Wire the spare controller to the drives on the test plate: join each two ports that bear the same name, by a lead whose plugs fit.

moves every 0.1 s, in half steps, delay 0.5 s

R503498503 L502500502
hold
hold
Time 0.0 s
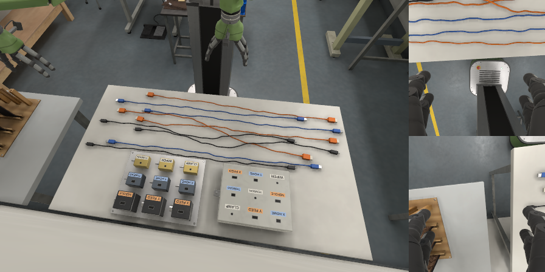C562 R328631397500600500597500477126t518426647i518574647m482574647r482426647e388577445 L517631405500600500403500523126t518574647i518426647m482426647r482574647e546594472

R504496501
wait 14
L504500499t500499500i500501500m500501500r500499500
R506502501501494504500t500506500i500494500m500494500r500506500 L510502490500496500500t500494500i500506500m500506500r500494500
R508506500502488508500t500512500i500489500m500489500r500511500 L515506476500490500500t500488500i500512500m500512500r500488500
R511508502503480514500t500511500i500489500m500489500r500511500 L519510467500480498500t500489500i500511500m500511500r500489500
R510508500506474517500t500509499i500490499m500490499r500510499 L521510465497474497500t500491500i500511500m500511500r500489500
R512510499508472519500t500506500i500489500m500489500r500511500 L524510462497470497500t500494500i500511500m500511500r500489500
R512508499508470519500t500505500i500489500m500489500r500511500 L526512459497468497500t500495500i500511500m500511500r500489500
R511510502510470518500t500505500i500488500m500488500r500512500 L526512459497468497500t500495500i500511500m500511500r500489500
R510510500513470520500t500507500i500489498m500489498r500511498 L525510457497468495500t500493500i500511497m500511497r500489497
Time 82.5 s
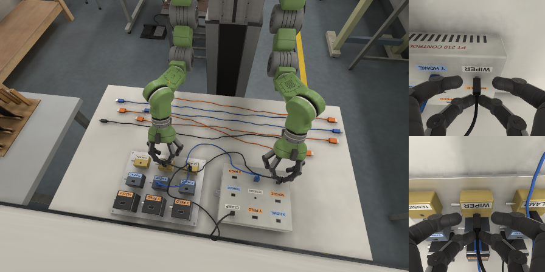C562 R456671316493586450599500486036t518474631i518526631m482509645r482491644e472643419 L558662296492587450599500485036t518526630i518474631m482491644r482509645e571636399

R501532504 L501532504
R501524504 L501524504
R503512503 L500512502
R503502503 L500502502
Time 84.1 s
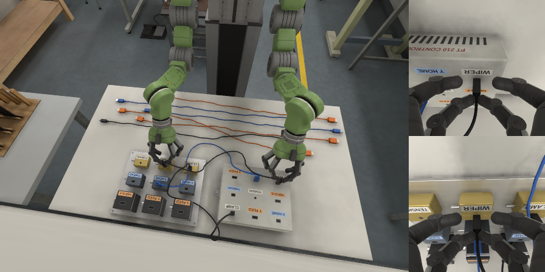C562 R456672316493587451599499486036t518474631i518526631m482509644r482491644e472644419 L558663296493587451599500485036t518526630i518474631m482491645r482509644e571637399

Lm500505502
hold
hold
Lr500499501
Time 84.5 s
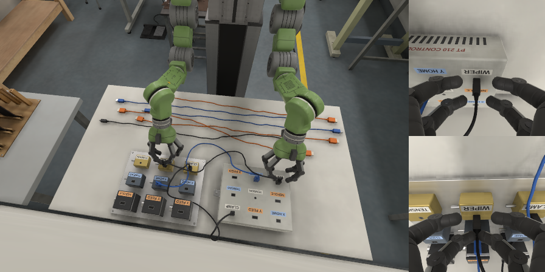C562 R456672317493587451599499486035t518474631i518526631m482509644r482491644e472644419 L559663297493587451599500485036t518526630i518474631m482478644r482522644e571637399

hold
hold
Rm500512499r500488499
Rm500512498r500488498
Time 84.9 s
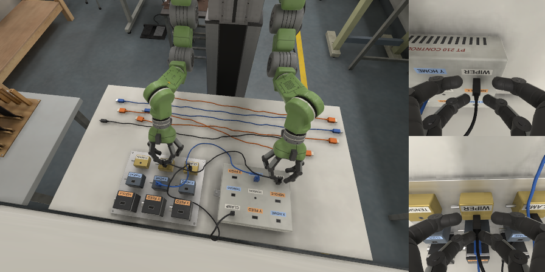C562 R456672317493587451599499486035t518474631i518526631m482509644r482491644e472644419 L559663297493587451599500485035t518526631i518474631m482483647r482517646e571637399

Rm500512497r500488497
Rm500507501r500493501
Rm500500503r500501503
Rm500497504r500504504
Rm500495503
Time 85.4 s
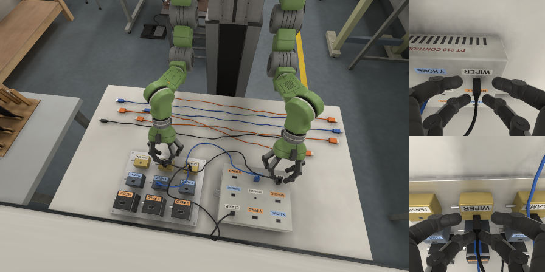C562 R456672316493587451599499486035t518474631i518526631m482512643r482488643e472644419 L559663297493587451599500485036t518526631i518474631m482484647r482516647e571637399

hold
Rr500502501
hold
hold
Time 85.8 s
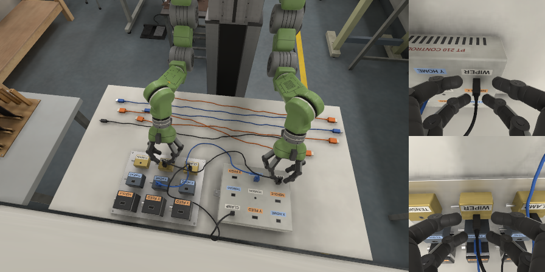C562 R456671317493587450599499486036t518474631i518526631m482521643r482479644e472644419 L559663297493587451599500485036t518526631i518474631m482484647r482516647e571637399

hold
R501482512500500502500 L503480512500502498500
R501462522502498502500 L505462521501504496500
R498446529508492506500 L508454527508510490500
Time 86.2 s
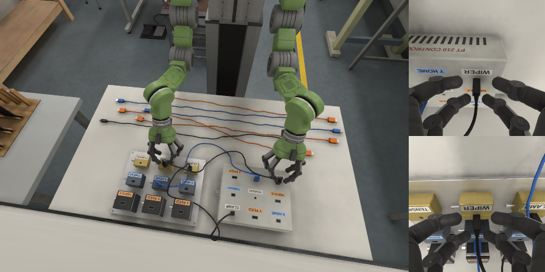C562 R456671317493587450599499486035t518474631i518526631m482516646r482483646e472644419 L559663297493587451599500485036t518526630i518474631m482484647r482516647e571637399

R493442534515486513500 L511454528512516483500
R487442534522482515500 L512454526515520476500
R485442532524480517500 L514456524517522474500
R480444531527478519500 L516456525517522474500
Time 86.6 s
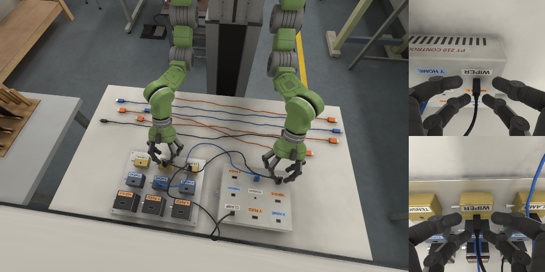C562 R456669318493587451599500486035t518474631i518526631m482516646r482484647e472643420 L559661298493587451599499484036t518526630i518474631m482484647r482516647e571636400

R477448532527478519500 L518458527517522474500
R471448535525478519500 L521460530517522474500
R467452536525480519500 L524462532517522474500
R463458535525480519500 L528468531517522474500
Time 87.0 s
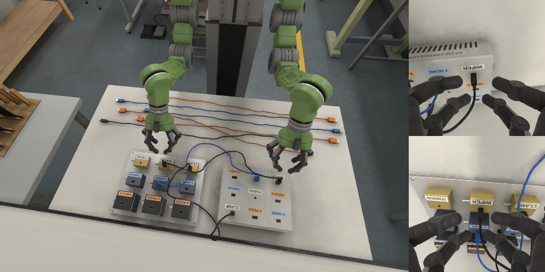C562 R454657325490591460599510497035t518474631i518526631m482516646r482484647e471637416 L561651304500591459595488472036t518526630i518474631m482484647r482516647e570629397

R459464536525478519500 L531472530517522474500
R453472535527478519500 L535480527517522476500
R450480534525478519500 L537488528517522476500
R449488530525478519500 L539494526517522474500
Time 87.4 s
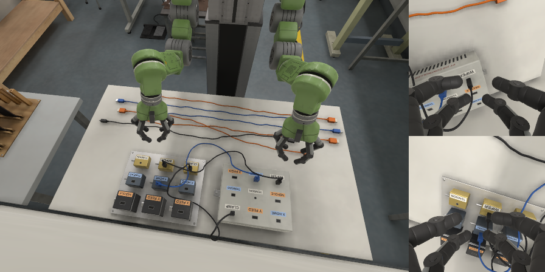C562 R449646332482595474596523516035t518474631i518526631m482516646r482484647e470626413 L566643309511594469585475454036t518526630i518474631m482484647r482516647e568620396

R447494530525480519500 L539500526517522474500
R447498530525480519500 L538508524517522474500e500508510
R447504528523478519500e495488507 L538514524517522474500e499522506
R449508526523478519500e497498507 L536518523517522474500
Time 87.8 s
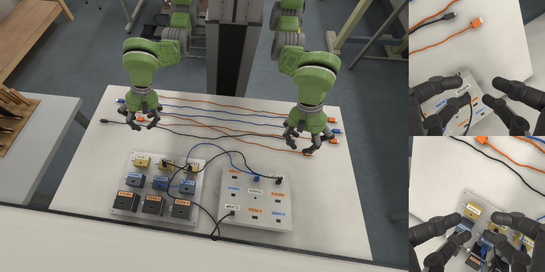C562 R440640339473595487589530534035t518474631i518526631m482516646r482484647e470618413 L572638315523594476573467440036t518526630i518474631m482484647r482516647e568614397

R451510528523480519500e497510505 L532518523517522474500
R451516528525478519500e498508502 L530522524517522474500e499524521
R453518527525478519500e498518511 L528524524515522474500e498516509
R455522527523478519500e499514504 L526528523515522474500e500526527
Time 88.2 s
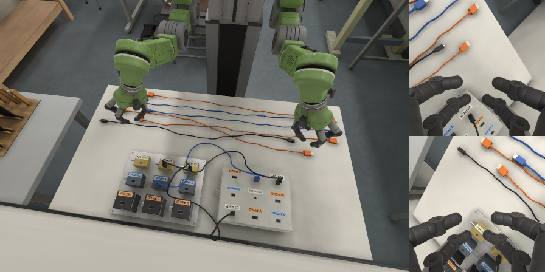C562 R427639346460592500576533555035t518474631i518526631m482516646r482484647e468612415 L582639321539591483552463423036t518526630i518474631m482484647r482516647e569614401

R457524528523480519500 L524528525515524474500
R459528528523478519500 L522532526517524474500
R462532529523478519500 L520534524517522474500
R465534528523478519500 L517536521515522474500
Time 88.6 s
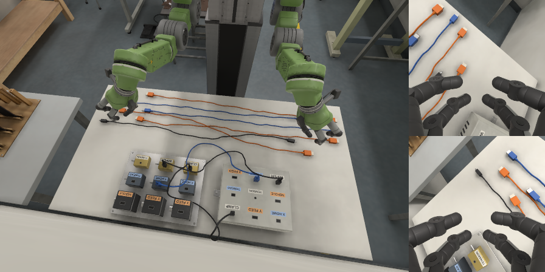C562 R416641352447584509561531573035t518474631i518526631m482516646r482484647e468615417 L589643326553583486531466411036t518526630i518474631m482484647r482516647e569618406

R469538528525478519500 L515538519515522474500
R473544525525478519500 L512540518517522476500
R477548524523478519500 L510542518517522476500
R481550523523480519500 L510544516515522474500
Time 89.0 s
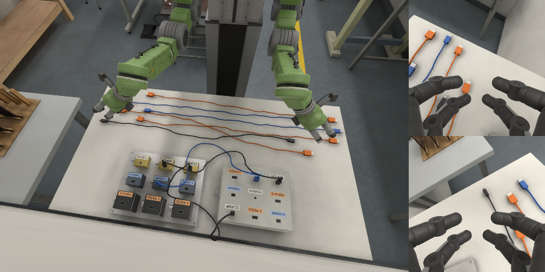C562 R406647357434574513544524586035t518474631i518526631m482516646r482484647e468620422 L595649330566574485509473404036t518526630i518474631m482484647r482516647e569624413

R483554522522480517500 L508546517515522474500
R486558520515484513500 L507548515512518481500
R490560519510490508500 L509550514507512486500
R493550514 L509544510503506493500
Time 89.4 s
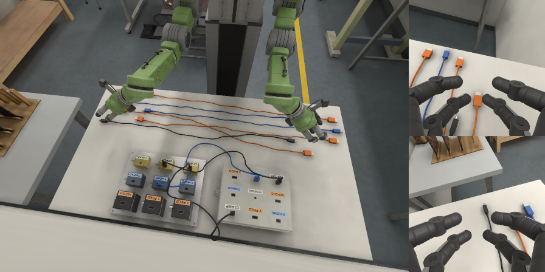C562 R399654362424564514529514595035t518474631i518526631m482516646r482484647e469624427 L598656334575564482491483402036t518526630i518474631m482484647r482516647e570628419

R496536511 L506534509502502498500
R497520507 L503520505
R499510504 L503512503
hold
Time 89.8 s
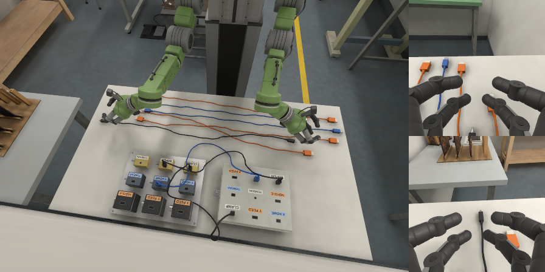C562 R395666366415552512514502599035t518474631i518526631m482516646r482484647e471631433 L600666337582552477474498403036t518526630i518474631m482484647r482516647e571632425

hold
hold
hold
L500500502 B500499500
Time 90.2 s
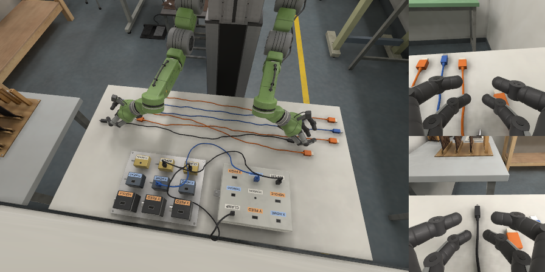C562 R394675368414550511513500599035t518474631i518526631m482516646r482484647e471634434 L601674338583549475471500404036t518526630i518474631m482484647r482516647e571635427

B500491500
B500477500
B500465501
B500463501
B500470500
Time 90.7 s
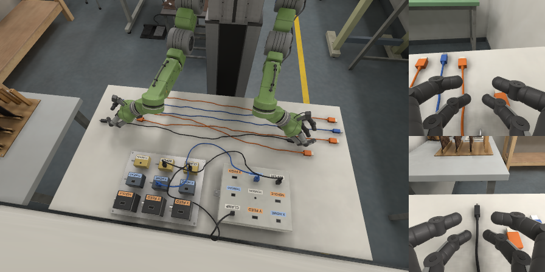C562 R394675369414550511513500599035t518474631i518526631m482516646r482484647e471634435 L601674338583550475471500404036t518526630i518474631m482484647r482516647e571635427

B500485500
L515504501
hold
hold
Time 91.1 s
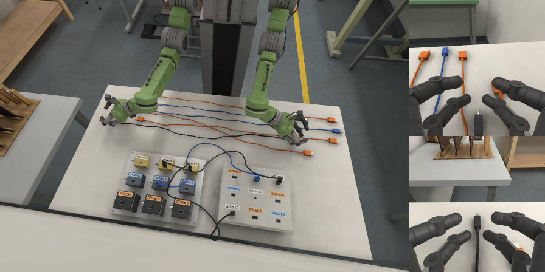C562 R381675370414550511513500599035t518474631i518526631m482516646r482484647e459634436 L589674340583550475472500404036t518526630i518474631m482484647r482516647e559635429

hold
hold
hold
hold
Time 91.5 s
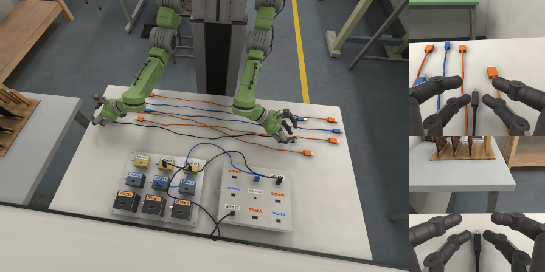C562 R377675371414551511513500599035t518474631i518526631m482516646r482484647e455634437 L584674341583549475472500404036t518526630i518474631m482484647r482516647e555635430

hold
hold
R506512501 L506518501500502502500
R505530503500502502500 L506534501
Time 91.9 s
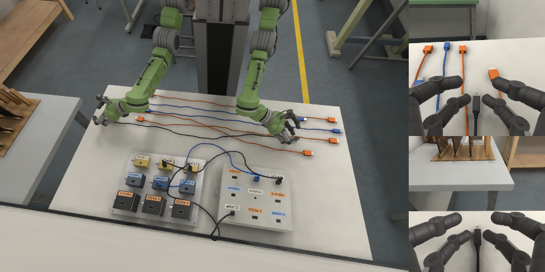C562 R378675371414550511513500599035t518474631i518526631m482516646r482484647e456634437 L585674341583550475472500404036t518526630i518474631m482484647r482516647e556635430

R502530502 L502532502500502500500
R500522502 L500522500
R500512502 L500512502
L502506502
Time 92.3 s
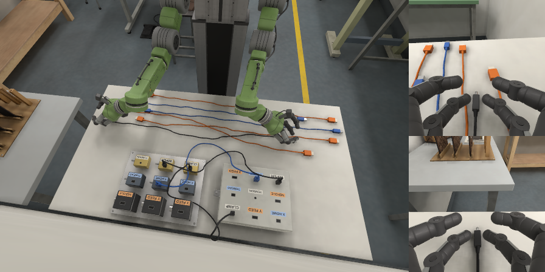C562 R378676371414550511513500599035t518474631i518526631m482516646r482484647e455634437 L586676341583550475471500404036t518526630i518474631m482484647r482516647e556636430

R502500502 L500502498500502500500
L499502496500504500500
hold
L500500500498502502500
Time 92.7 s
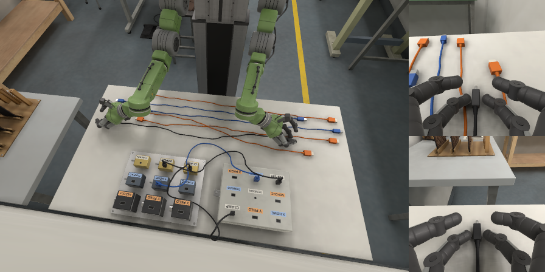C562 R378681371414550512514500599035t518474631i518526631m482516646r482484647e455636436 L586681341583550474470500404036t518526630i518474631m482484647r482516647e556637430

hold
hold
L500502502500500500500
hold
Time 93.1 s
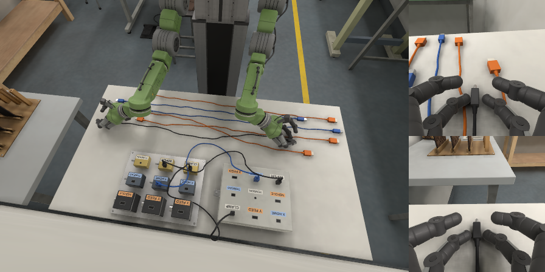C562 R379681371414550512513500599035t518474631i518526631m482516646r482484647e455636436 L586682340582550473469500405036t518526630i518474631m482483647r482516647e556637430

Lm500509500r500490499
Lm500518493r500483493
Lm500518493
L502502500m500523489r500482490
Lm500525488r500476487
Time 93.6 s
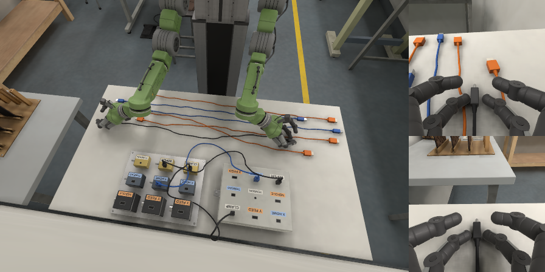C562 R379681371414550512513500599035t518474631i518526631m482516646r482484647e455636436 L586682340582550472468500405036t518526630i518474631m482482647r482516647e556637430

Lr500476487
hold
Lm500525487r500477487
hold
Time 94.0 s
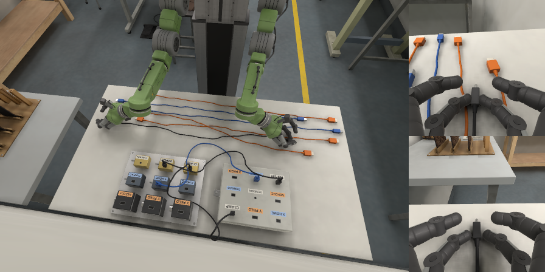C562 R379681371414550512513500599035t518474631i518526631m482516646r482484647e455636436 L586682340582550472468500405036t518526630i518474631m482486647r482510645e556637430

hold
Rm500483494r500517494
hold
Rm500482493r500518493
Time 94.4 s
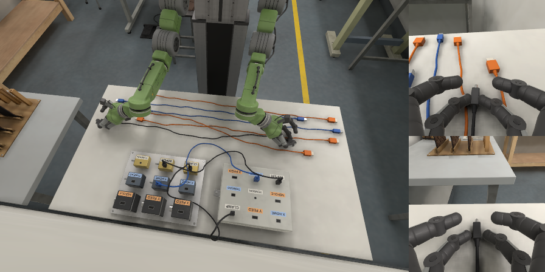C562 R379681371414550512513500599035t518474631i518526631m482516646r482484647e455636436 L586682340582550472468500405036t518526630i518474631m482486647r482509645e556637430

Rm500477488r500524487
hold
Rm500477488
hold
Rr500523488
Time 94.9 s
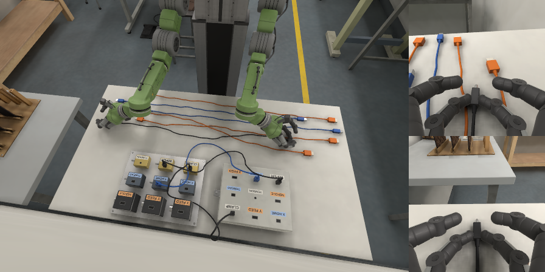C562 R379681371414550512513500599035t518474631i518526631m482512646r482488646e455636436 L586682340582550472468500405036t518526630i518474631m482486647r482509645e556638430

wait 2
R504480499498502498500 L498480498498498502500
R505460495495504495500 L495460495495494507500
R508442490488510492500 L494446493492488512500
R510434490483516488500 L493438489490484519500
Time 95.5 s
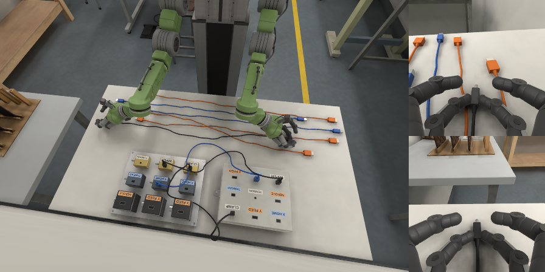C562 R379681371414550512513500599036t518474631i518526631m482512645r482489645e455636436 L586682340582550472468500405036t518526630i518474631m482486647r482509645e556638430

R511432487480518484500 L491434486487480524500
R513430485478520483500 L490434482485476526500
R516430482476522483500 L487434478485476526500
R518432480476522483500 L486436476485478526500
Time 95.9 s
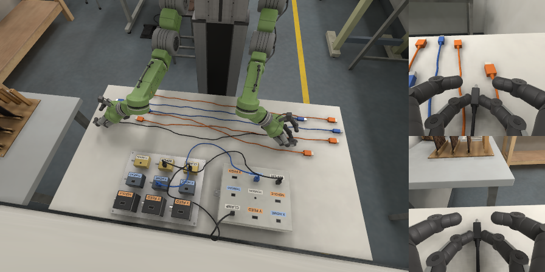C562 R380674370416553513517504598036t518474631i518526631m482512645r482489645e455634435 L585675339581554475472496404036t518526630i518474631m482486646r482509645e555635428

R519434477478520483500 L486438476487478525500
R521434477478520483500 L486440474487476525500
R523436476478522483500 L484442473485476526500
R525438474478522483500e487466462 L483442469485478526500
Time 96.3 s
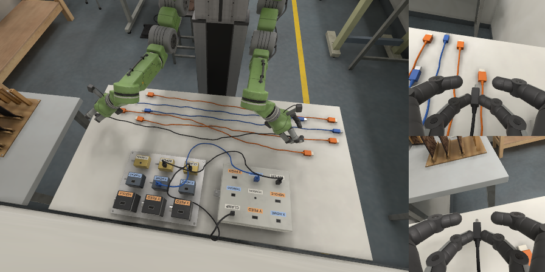C562 R382662367424563514530515594036t518474631i518526631m482512645r482489645e454629432 L582663335574564480488484402036t518526630i518474631m482486646r482509645e555631423

R529442473478520483500e488466464 L481444470485478526500e499478469
R532444470477520481500e494482481 L478446468485478526500e500456453
R534446470477520481500 L476448467487478525500
R535450465478522483500 L476450465485478526500
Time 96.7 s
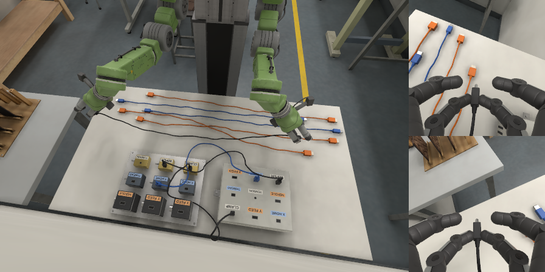C562 R388646360437576513549527583036t518474631i518526631m482512645r482489645e451619423 L578649329562577485511472405036t518526630i518474631m482486646r482509645e553622411

R541458464478522483500 L473456463485478526500
R545460463476520483500 L471458462485478526500
R547464463476520483500 L466462460485478526500
R550470460477520481500 L464466461485478526500
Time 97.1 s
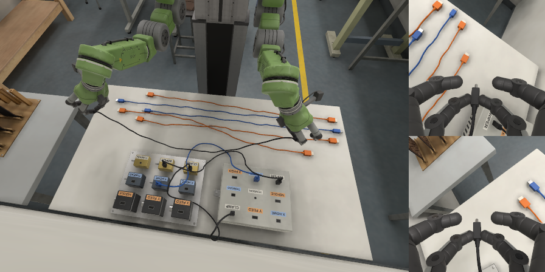C562 R394636355447585508562532571036t518474631i518526631m482512645r482489645e449615418 L574639322551585486530467410036t518526630i518474631m482486646r482509645e553616403

R552476459477520481500 L460470460485478526500
R554482459476520483500e507486484 L459476456485478526500
R556488458476520483500 L457480454483478526500
R556492457476520483500e507500484 L455484457483478526500e498486472
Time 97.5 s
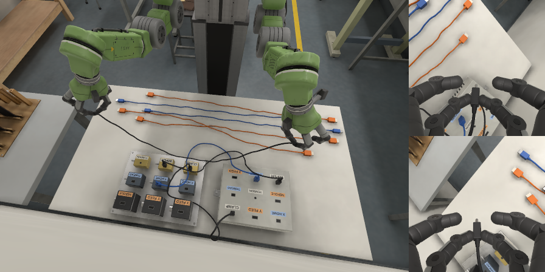C562 R404627345461592499578534552036t518474631i518526631m482512645r482489645e448606411 L566629312535592484553466422036t518526630i518474631m482486646r482509645e553606391

R553502455475520481500e508514482 L453492455483478526500
R552516457475520481500 L452498453484478528500
R543538465478520483500 L455512455486478528500
R533554472476520483500 L461522456483478526500
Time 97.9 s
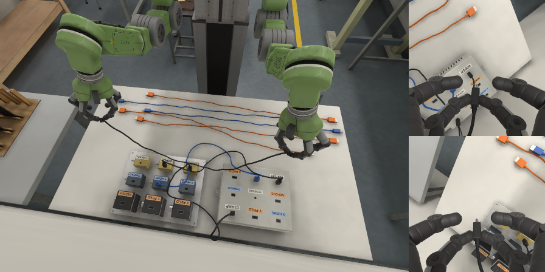C562 R415623336471595490588531536036t518474631i518526631m482512645r482489645e449603408 L558624303522595480569470435036t518526630i518474631m482486646r482509645e552603384

R521572485475520481500e500552502 L470548468483478526500e502552498
R513576495475520481500 L477562481483478526500
R509576502474520483500 L486570491483478526500
R507578503476520483500 L491574498483478526500
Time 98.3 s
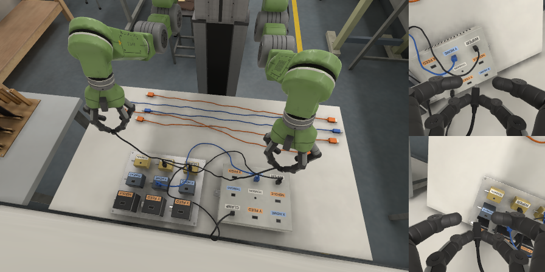C562 R427626325482595475596522515036t518474631i518526631m482512645r482489645e451610404 L546624292506595471586480453036t518526630i518474631m482486646r482509645e551604375

R506584501478518485500 L494584499485478524500
R504590499483516488500 L496588501486482522500
R502582500490510492500 L498582500491490514500
R500568502 L500572502
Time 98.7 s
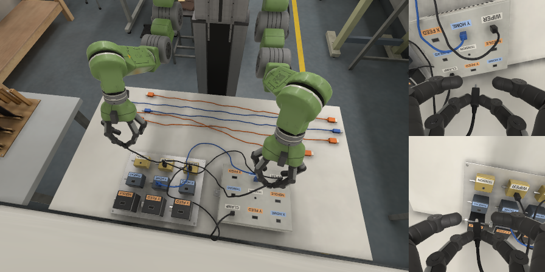C562 R431643322489591461599510497036t518474631i518526631m482512645r482489645e452626411 L540636285494592461595493469036t518526630i518474631m482486646r482509645e552616377

R500550502 L501554504
R501534504 L503538503
R500518502 L503524503
R500510502 L503516505
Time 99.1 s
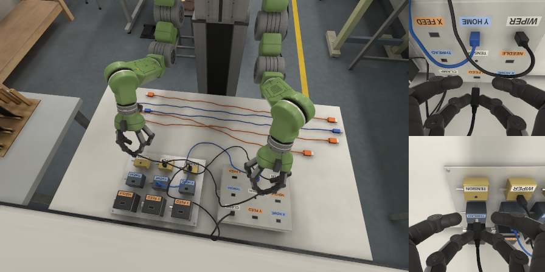C562 R432661321493587451599500486036t518474631i518526631m482512645r482489645e453639420 L539654285486586452598506482035t518526630i518474631m482486646r482509645e554631385

R500502502
hold
hold
Re497516495
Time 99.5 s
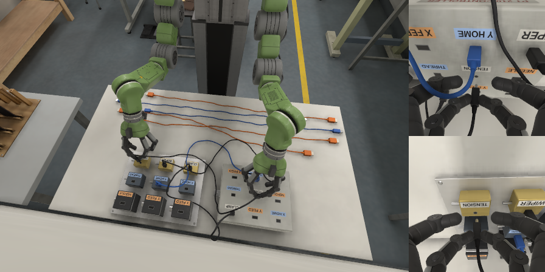C562 R432670321493587451599500485036t518474631i518526631m482512645r482489645e453642423 L539662284486586451598506482035t518526630i518474631m482486646r482509645e554634388

hold
R500500502 L503506503500498500500
R498502502 L501510506500496500500
R498504502498500500500 L500512508
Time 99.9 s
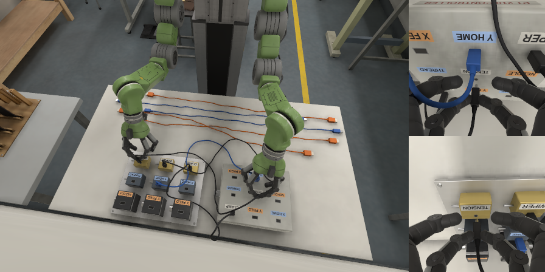C562 R432670321493587451599500485036t518474631i518526631m482512645r482489645e453642423 L539663284486586451598505482035t518526630i518474631m482486646r482509645e554634388

R498504502 L501512506
R500504502 L503512505
R502504502 L505512503
R502506502 L505514503
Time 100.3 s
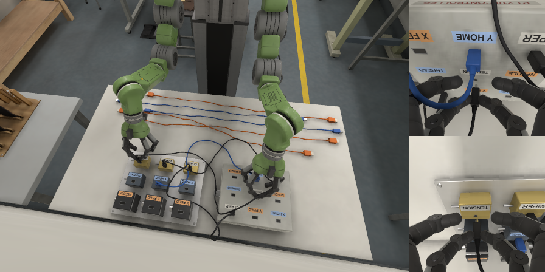C562 R432671321493587451599500485036t518474631i518526631m482512645r482489645e453643423 L539663284488586451598504483036t518526630i518474631m482486646r482509645e554634388

R502506502 L505514503
R502506500 L505514505
R502508500 L505516505
R502510500 L505520503
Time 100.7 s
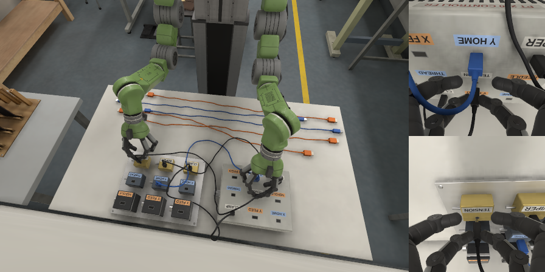C562 R431672322493586450599500485036t518474631i518526631m482512645r482489645e453644423 L538665285488586451599504483035t518526630i518474631m482486646r482509645e553635388

R502516500 L505524503
R502516500 L505524503
R502514500
R502508500 L507516503
